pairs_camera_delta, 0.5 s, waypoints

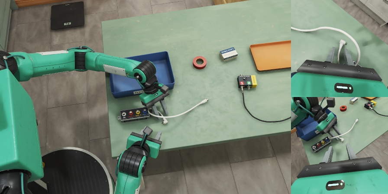R 25 131 1133, 32 -37 87, 93 27 -23, 44. L 69 72 1289, 35 82 45, -82 50 -28, 30. Camera 1173, -6 -50 -87

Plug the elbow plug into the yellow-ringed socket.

R: position x=+0 y=-1 z=+0 rotation rx=+0.0 ry=-0.1 rz=+0.0 | L: position x=+0 y=+0 z=+0 rotation rx=-0.1 ry=-0.1 rz=+0.1 grip=-30
